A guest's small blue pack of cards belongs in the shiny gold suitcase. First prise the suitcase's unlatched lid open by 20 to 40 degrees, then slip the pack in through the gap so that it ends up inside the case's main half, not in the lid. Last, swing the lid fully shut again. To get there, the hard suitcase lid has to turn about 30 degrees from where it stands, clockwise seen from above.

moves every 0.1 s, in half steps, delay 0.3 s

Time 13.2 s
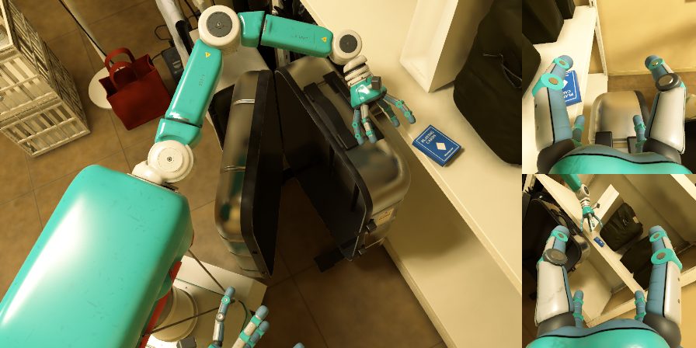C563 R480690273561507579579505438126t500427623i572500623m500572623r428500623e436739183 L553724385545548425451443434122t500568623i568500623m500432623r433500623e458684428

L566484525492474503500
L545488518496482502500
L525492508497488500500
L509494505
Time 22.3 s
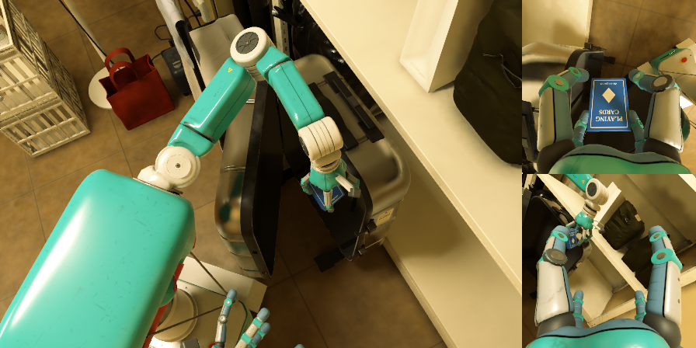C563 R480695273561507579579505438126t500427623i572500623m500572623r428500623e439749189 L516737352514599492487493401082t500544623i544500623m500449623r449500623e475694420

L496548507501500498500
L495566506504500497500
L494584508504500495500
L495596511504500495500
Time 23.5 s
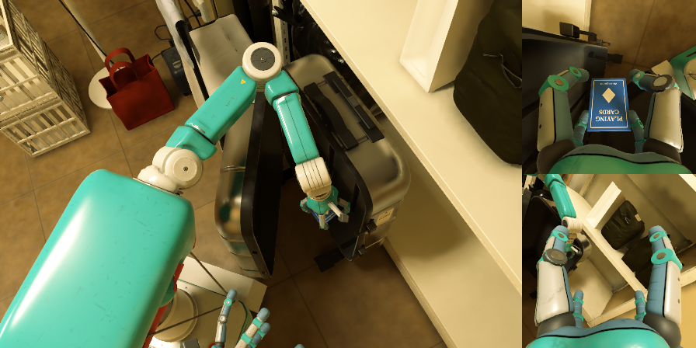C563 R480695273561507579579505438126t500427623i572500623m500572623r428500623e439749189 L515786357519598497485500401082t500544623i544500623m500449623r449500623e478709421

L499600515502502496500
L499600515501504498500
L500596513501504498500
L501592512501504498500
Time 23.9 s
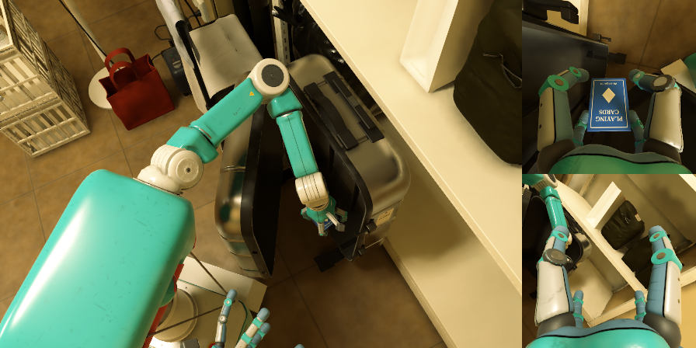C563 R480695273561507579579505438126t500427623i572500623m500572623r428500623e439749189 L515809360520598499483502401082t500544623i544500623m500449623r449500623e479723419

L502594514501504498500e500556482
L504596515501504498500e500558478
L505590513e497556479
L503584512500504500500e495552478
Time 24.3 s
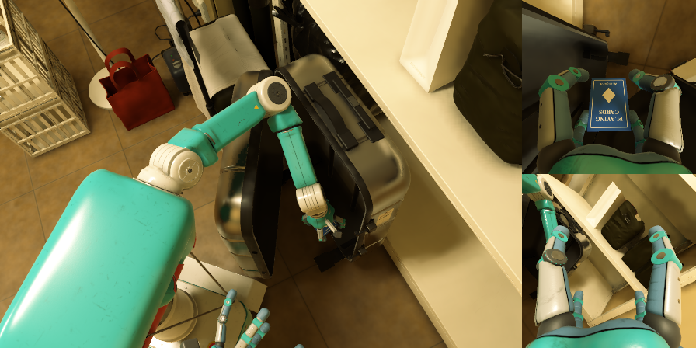C563 R480695273561507579579505438126t500427623i572500623m500572623r428500623e439749189 L515830363521598499480503402082t500544623i544500623m500449623r449500623e479736416

L497574510
L502496501500500500500
hold
hold
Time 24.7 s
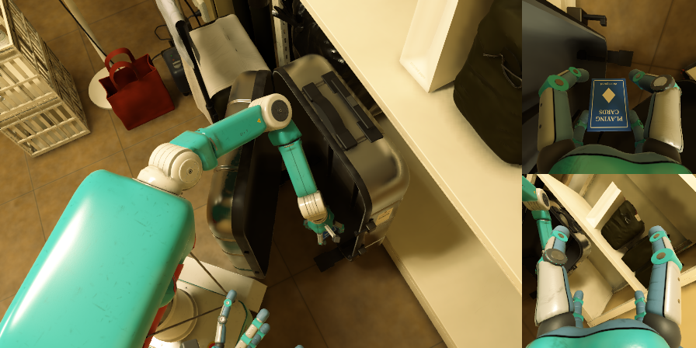C563 R480696273561507579579505438126t500427623i572500623m500572623r428500623e439749189 L516844365521598498478503402082t500544623i544500623m500449623r449500623e478744413

hold
hold
hold
Le512488495
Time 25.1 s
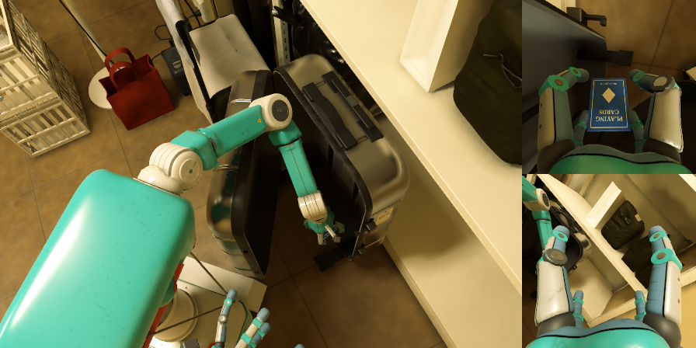C563 R480695273561507579579505438126t500427623i572500623m500572623r428500623e439749189 L516844365521598499478503402082t500544623i544500623m500449623r449500623e478744413

Le524476487
Le530470484
Le529472481
Le530472479
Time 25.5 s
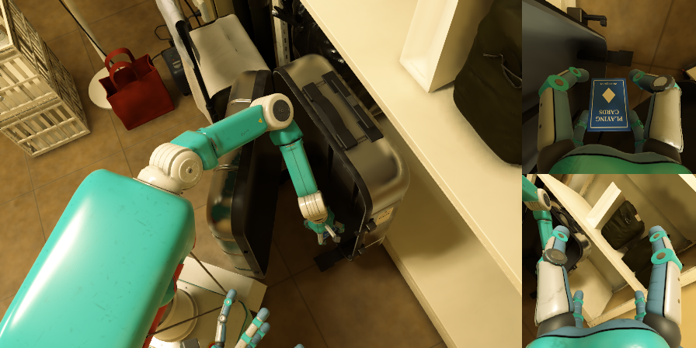C563 R480695273561507579579505438126t500427623i572500623m500572623r428500623e439749189 L516844365521598499478503402082t500544623i544500623m500449623r449500623e481741412

Le528474478
Le527476477
Le528474474
Le527474471
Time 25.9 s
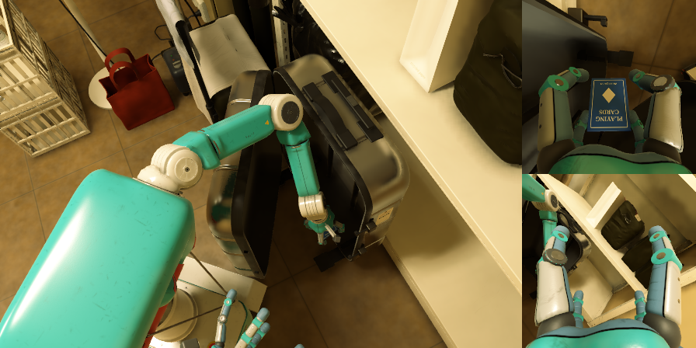C563 R480695273561507579579505438126t500427623i572500623m500572623r428500623e439749189 L516844365521598499479503402082t500544623i544500623m500449623r449500623e487735407

Le526476470
Le527478468
Le523482471
hold
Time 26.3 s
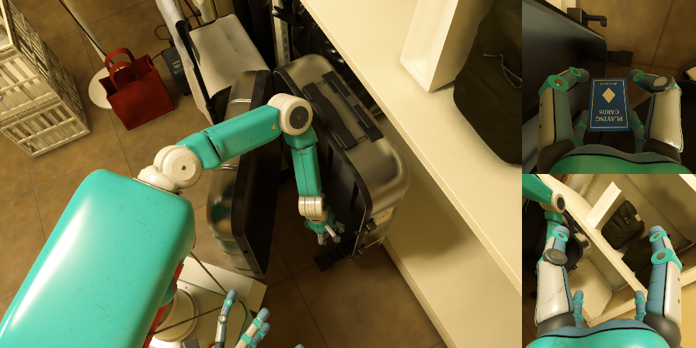C563 R480695273561507579579505438126t500427623i572500623m500572623r428500623e439749189 L516844365521598498479503402082t500544623i544500623m500449623r449500623e493730402

hold
hold
hold
hold
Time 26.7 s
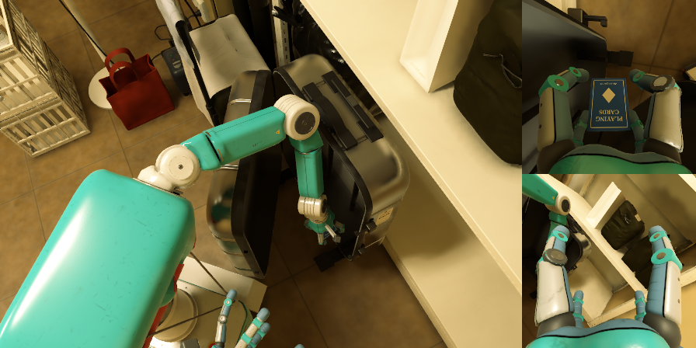C563 R480695273561507579579505438126t500427623i572500623m500572623r428500623e439749189 L516844365521598498479503402082t500544623i544500623m500449623r449500623e496728398

L500506504501502498500
L502518510
L503534517499502497500
L506548523500504496500
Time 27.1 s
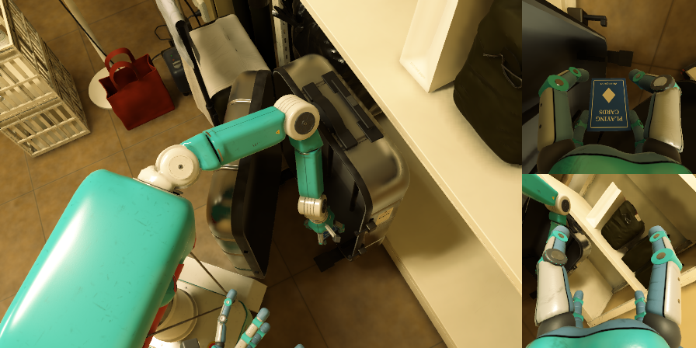C563 R480695273561507579579505438126t500427623i572500623m500572623r428500623e439749189 L516845366522598499478503402082t500544623i544500623m500449623r449500623e496728398

L512554530503506495500
L516554530504506495500
L522548533506508496500
L525542535506510496500
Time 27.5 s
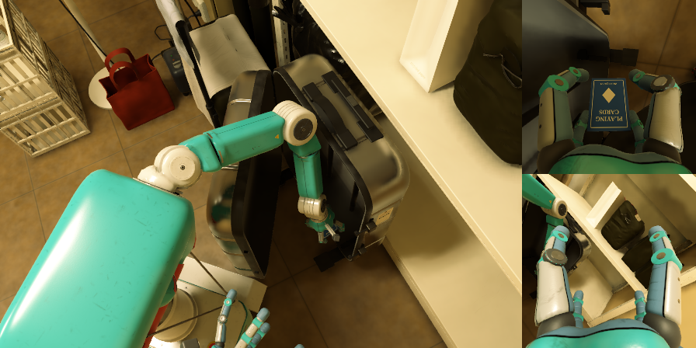C563 R480695273561507579579505438126t500427623i572500623m500572623r428500623e439749189 L518855370524597499475505403082t500544623i544500623m500449623r449500623e494737397

L527536536506510496500
L528532534508512497500
L530524530508512497500e496528476
L529518527507510499500e496524480
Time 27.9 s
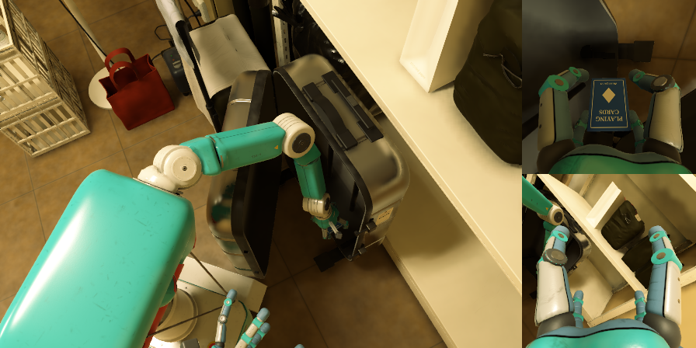C563 R480695273561507579579505438126t500427623i572500623m500572623r428500623e439749189 L523865378526596501469510405082t500544623i544500623m500449623r449500623e492745393

L524514528507508499500e496522480
L523510522507510499500e501518476
L522506519507508499500
L521506517507508499500
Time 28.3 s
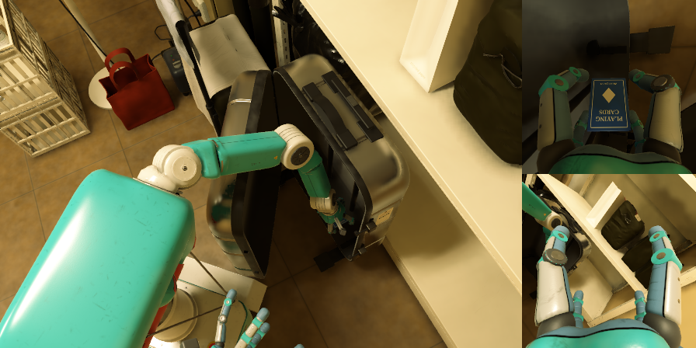C563 R480695273561507579579505438126t500427623i572500623m500572623r428500623e439749189 L530870384527596504462515409082t500544623i544500623m500449623r449500623e492751388

L515504514
L511500510503504499500
hold
L502496501
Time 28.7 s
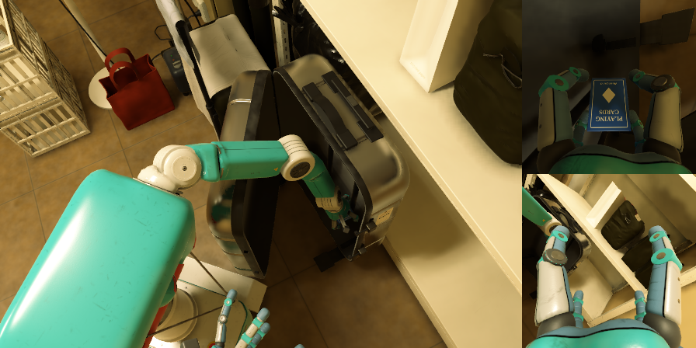C563 R480695273561507579579505438126t500427623i572500623m500572623r428500623e439749189 L534872388528596507457519412082t500544623i544500623m500449623r449500623e493753381

L500496500
hold
hold
Lt500503500i503500500m500541490r541500490
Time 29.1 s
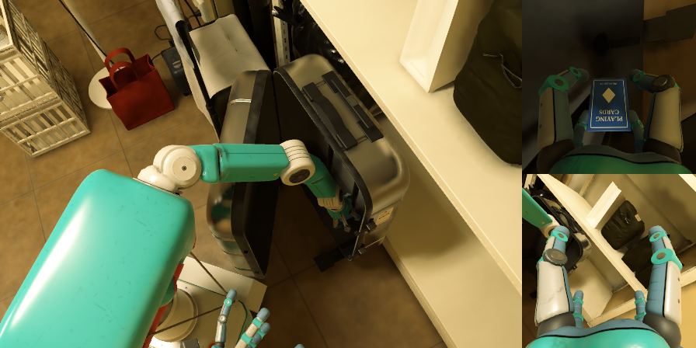C563 R480695273561507579579505438126t500427623i572500623m500572623r428500623e439749189 L535872388528596507456520412082t500544623i544500623m500449623r449500623e493754380

Lt500512500i511500500m500534494r534500494
Lt500517500i516500500m500529498r529500498
Lt500513500i514500500m500527499r527500499
Lm500526500r526500500
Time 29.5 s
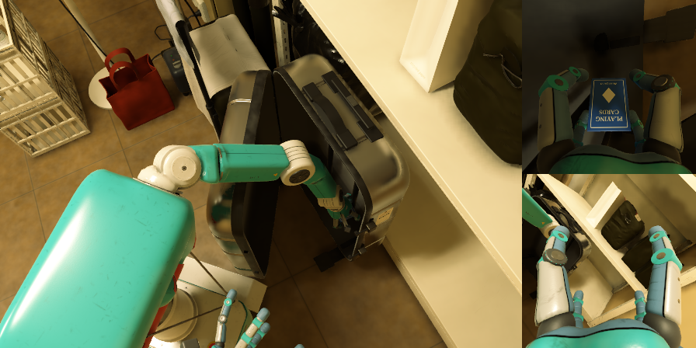C563 R480695273561507579579505438126t500427623i572500623m500572623r428500623e439749189 L535872388528596507456520412086t500548623i548500623m500449623r449500623e493754380

Lm500524500r524500500
Lm500522500r522500500
Lm500520499r521500499
Lm500518499r519500499
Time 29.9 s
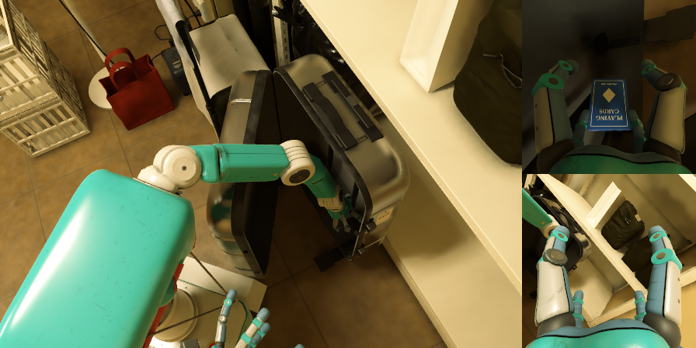C563 R480695273561507579579505438126t500427623i572500623m500572623r428500623e439749189 L535872388528596507456520412099t500561624i561500623m500449625r448500625e493754380

Lm500516499r518500499
Lm500514499r516500499
Lm500513499r514500499
Lm500511499r512500499
Lm500510499r510500499
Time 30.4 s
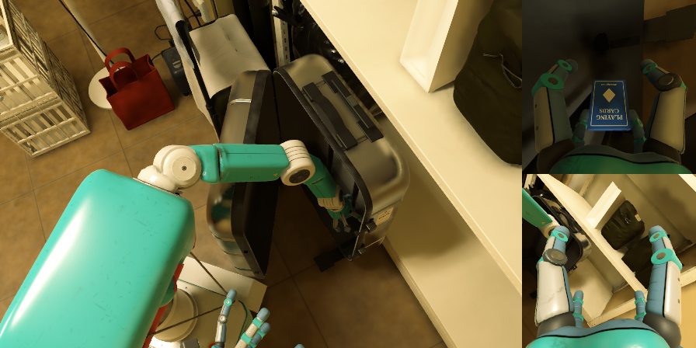C563 R480695273561507579579505438126t500427623i572500623m500572623r428500623e439749189 L535872389528596507456520412100t500561624i561500623m500448625r448500625e493754380

Lm500508499r509500499
Lm500506500r507500500
Lm500505500r506500500
Lm500503500r504500500
Lm500502500r502500500
Lm500501500r501500500
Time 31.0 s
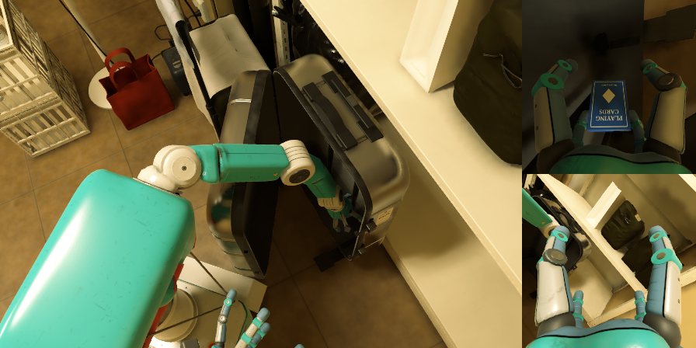C563 R480695273561507579579505438126t500427623i572500623m500572623r428500623e439749189 L535872389528596507456520412101t500561624i561500623m500447624r447500624e493754380

Lm500499500r499500500
Lm500498500r499500500
Lm500498500r498500500
Lm500496500r496500500
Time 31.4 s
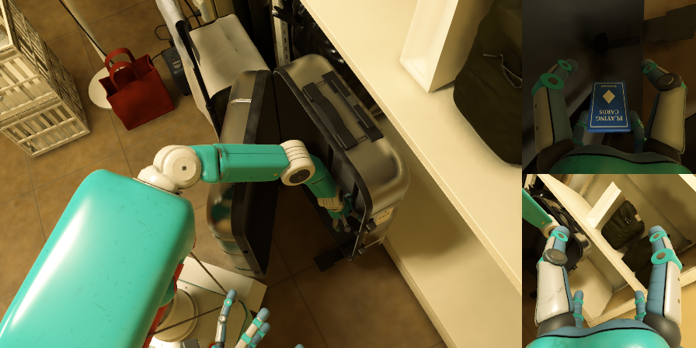C563 R480695273561507579579505438126t500427623i572500623m500572623r428500623e439749189 L535872388528596507456520412102t500561624i561500623m500445624r446500624e493754380

Lm500495499r495500499
Lr495500499
Lm500497499
hold
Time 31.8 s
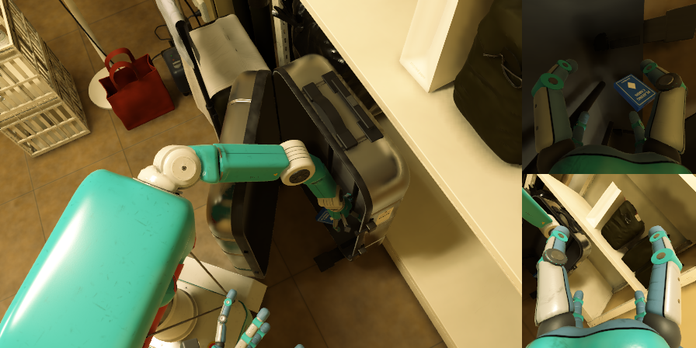C563 R480695273561507579579505438126t500427623i572500623m500572623r428500623e439749189 L535872388528596507456520412106t500561624i561500623m500442624r442500624e493754380

hold
hold
hold
hold
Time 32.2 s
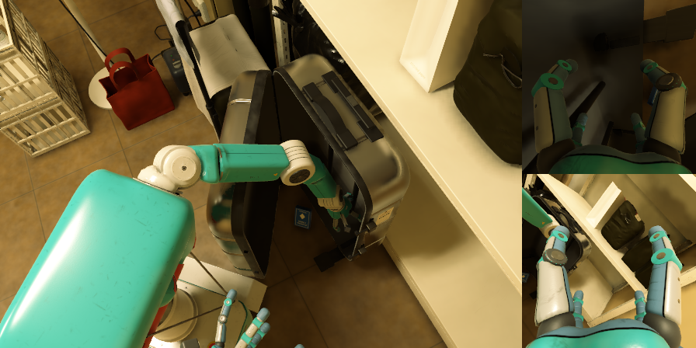C563 R480695273561507579579505438126t500427623i572500623m500572623r428500623e439749189 L535872388528596507456520412108t500561623i561500623m500440623r439500623e493754380

hold
hold
hold
hold
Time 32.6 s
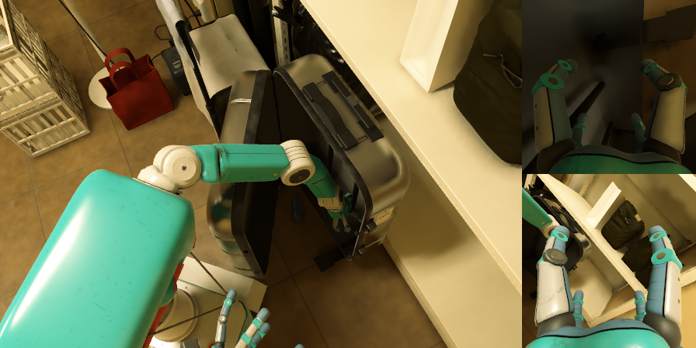C563 R480695273561507579579505438126t500427623i572500623m500572623r428500623e439749189 L535872388528596507456520412108t500561623i561500623m500439623r439500623e493754380

hold
hold
hold
hold
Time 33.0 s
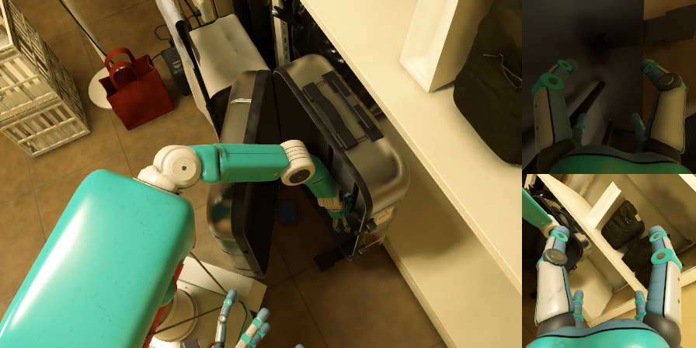C563 R480695273561507579579505438126t500427623i572500623m500572623r428500623e439749189 L535872388528596507456520412108t500561623i561500623m500439623r439500623e493754380

L495494496500498500500
L490492488502496501500
L484486479504492502500
L476478468505490504500e503478526
L471470459506486505500e507472521
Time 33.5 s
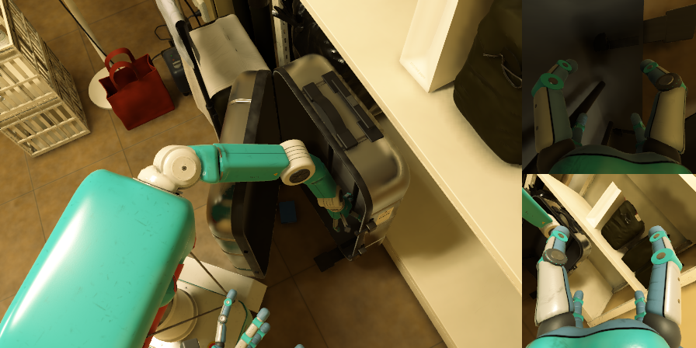C563 R480695273561507579579505438126t500427623i572500623m500572623r428500623e439749189 L534872388528596508457520412108t500561623i561500623m500439623r439500623e493753381

L466466452506484505500e513470509
L464458447506480505500e519466498
L461452448505478507500
L460444449505476509500
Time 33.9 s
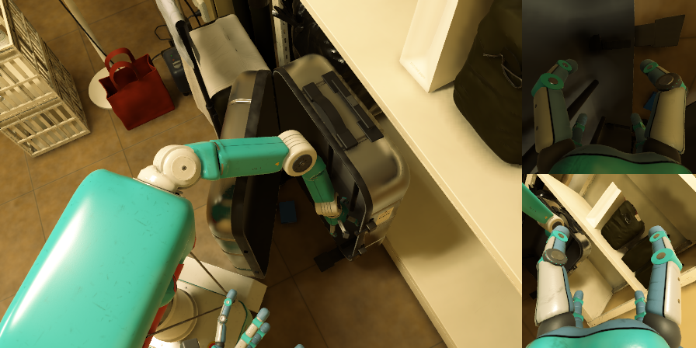C563 R480695273561507579579505438126t500427623i572500623m500572623r428500623e439749189 L529868381524596514464522409109t500561623i561500623m500439623r439500623e495747385

L459436451502478510500
L464422460501484512500
L470410470498494513500
L477398482497504512500e508418524
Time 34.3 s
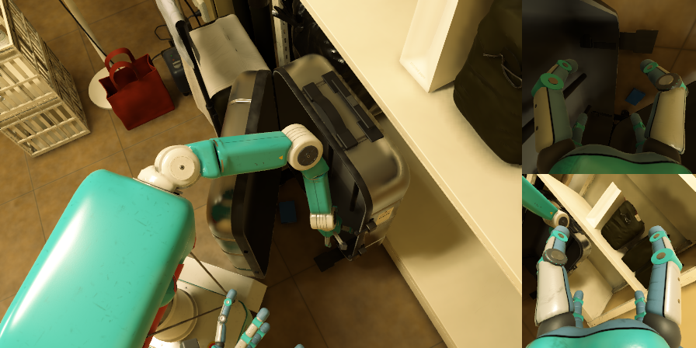C563 R480695273561507579579505438126t500427623i572500623m500572623r428500623e439749189 L520857369516597521478524405109t500561623i561500623m500439623r439500623e499738385

L482392491495510511500e502410532
L483388494495514511500
L482390496495516511500
L485388495493516510500
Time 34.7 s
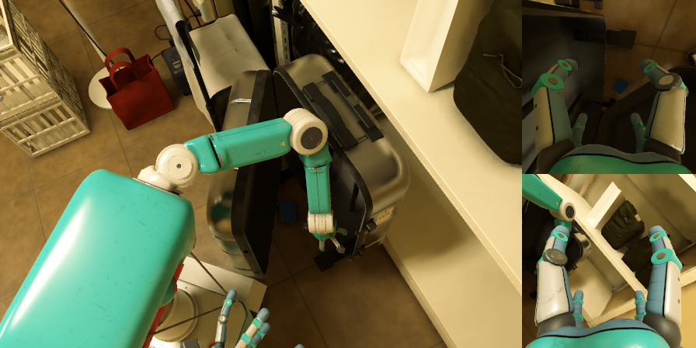C563 R480695273561507579579505438126t500427623i572500623m500572623r428500623e439749189 L514837363508598519478521405109t500561623i561500623m500439623r439500623e501721391

L487388496491516509500
Re498500499 L487388494490518506500e463428544
L486388493491518505500
L485388495491518505500
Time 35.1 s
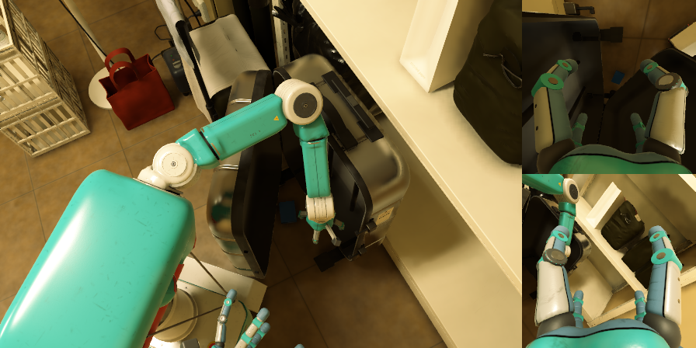C563 R480695273561507579579505438126t500427623i572500623m500572623r428500623e439749189 L511814362502599514466514407109t500561623i561500623m500439623r439500623e495704401

L487388496491518505500
L487388494491518505500
L487388494489520504500
L487388496490522502500
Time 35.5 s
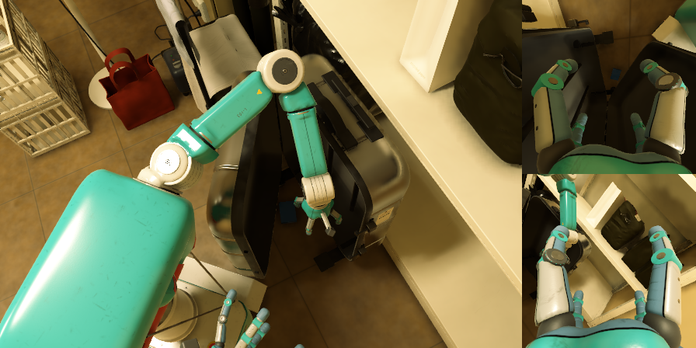C563 R480695273561507579579505438126t500427623i572500623m500572623r428500623e439749189 L508790361500600506453506412109t500561623i561500623m500439623r439500623e484692411

L487390496489520499500
L489396495489520499500
L489404495491518500500
L493428496494514499500
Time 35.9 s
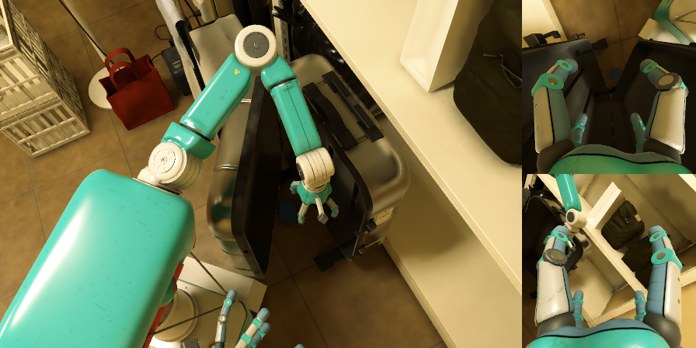C563 R480695273561507579579505438126t500427623i572500623m500572623r428500623e439749189 L505766359499600499440499420109t500561623i561500623m500439623r439500623e472687420

L495456497496508500500
L498480499498504499500
hold
L500498500500500500500
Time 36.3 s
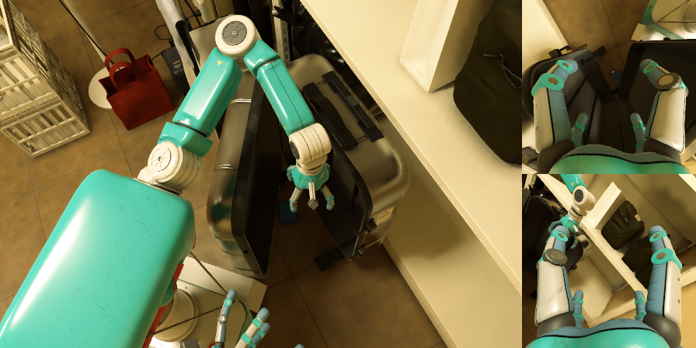C563 R480695273561507579579505438126t500427623i572500623m500572623r428500623e439749189 L503749358499600492431494428109t500561623i561500623m500439623r439500623e466686423

hold
L497498501t500504500i504500500m500496500r496500500
L493494501497502501500t500509500i511500500m500488500r488500500
L486488502492506503500t500509500
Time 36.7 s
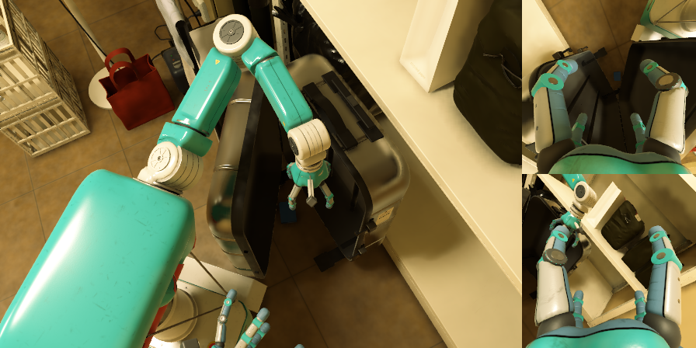C563 R480695273561507579579505438126t500427623i572500623m500572623r428500623e439749189 L503747358499600492430494428109t500561623i561500623m500439623r439500623e466686423

L477482502487512505500t500507500i507500500
L468476502482518505500
L459472502477522506500
L454470502474524507500
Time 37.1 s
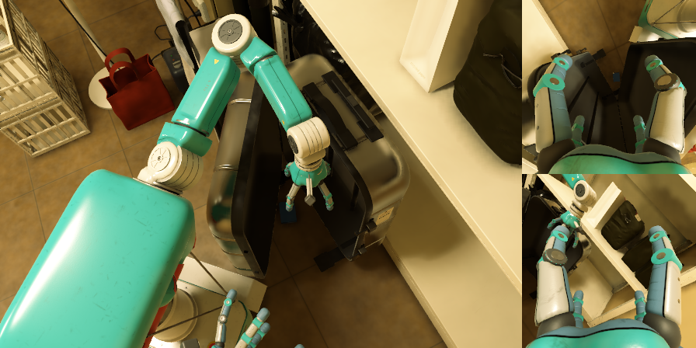C563 R480695273561507579579505438126t500427623i572500623m500572623r428500623e439749189 L501746358498599488428490431126t500570623i572500623m500428623r428500623e463687425

L454470502474524507500e455526525
L454474502474524507500e459530520
L454478502474524507500
L452480503473524509500
